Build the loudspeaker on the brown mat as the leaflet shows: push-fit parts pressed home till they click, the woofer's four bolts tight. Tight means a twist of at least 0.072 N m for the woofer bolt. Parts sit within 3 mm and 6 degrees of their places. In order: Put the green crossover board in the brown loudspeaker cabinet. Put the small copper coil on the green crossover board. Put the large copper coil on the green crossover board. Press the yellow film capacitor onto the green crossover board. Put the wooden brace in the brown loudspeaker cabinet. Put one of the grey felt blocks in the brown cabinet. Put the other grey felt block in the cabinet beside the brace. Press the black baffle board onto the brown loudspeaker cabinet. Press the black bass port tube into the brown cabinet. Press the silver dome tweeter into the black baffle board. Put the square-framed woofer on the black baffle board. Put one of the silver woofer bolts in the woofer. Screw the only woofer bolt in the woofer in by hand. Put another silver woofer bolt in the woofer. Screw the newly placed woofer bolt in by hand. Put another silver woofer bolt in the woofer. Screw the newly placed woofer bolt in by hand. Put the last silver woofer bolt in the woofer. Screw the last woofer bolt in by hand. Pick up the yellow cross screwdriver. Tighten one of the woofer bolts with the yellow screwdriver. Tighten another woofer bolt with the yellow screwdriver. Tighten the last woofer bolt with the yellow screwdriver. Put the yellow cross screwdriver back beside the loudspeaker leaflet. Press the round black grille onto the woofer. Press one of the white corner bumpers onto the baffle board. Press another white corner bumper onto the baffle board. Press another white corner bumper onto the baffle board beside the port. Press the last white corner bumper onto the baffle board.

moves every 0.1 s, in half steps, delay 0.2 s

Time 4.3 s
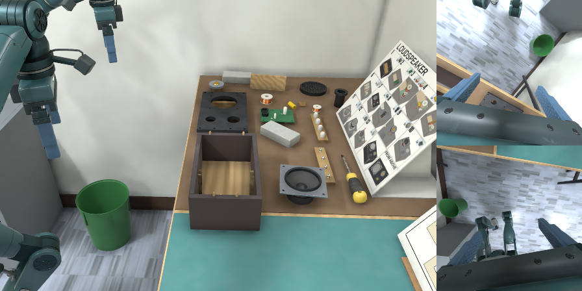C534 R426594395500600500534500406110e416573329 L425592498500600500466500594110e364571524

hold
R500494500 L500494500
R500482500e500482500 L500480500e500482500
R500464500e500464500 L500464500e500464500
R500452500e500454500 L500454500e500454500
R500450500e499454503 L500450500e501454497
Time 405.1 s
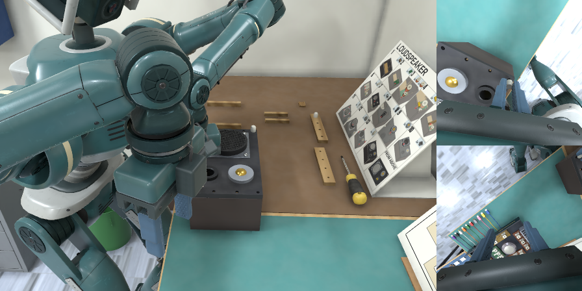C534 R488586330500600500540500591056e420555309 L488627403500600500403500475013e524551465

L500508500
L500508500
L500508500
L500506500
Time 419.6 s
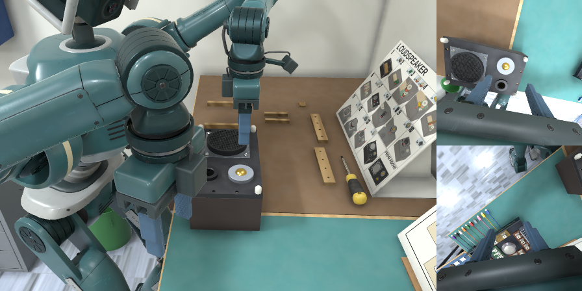C534 R488586330500600500540500591056e420554309 L514601415500600499499499400070e525546490

hold
hold
hold
hold
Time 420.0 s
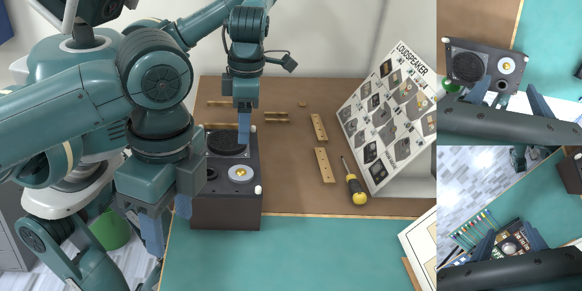C534 R488586330500600500540500591056e420554309 L514602415500600499499499400070e525546490

hold
hold
hold
hold
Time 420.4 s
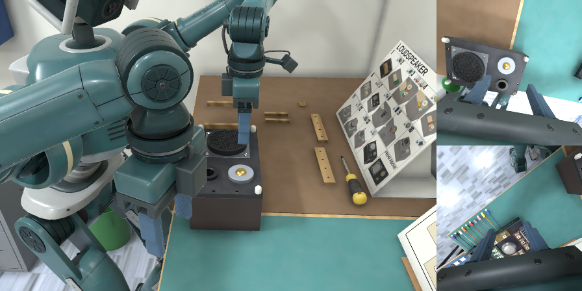C534 R488586330500600500540500591056e420554309 L514602415500600499499499400070e525546490

done
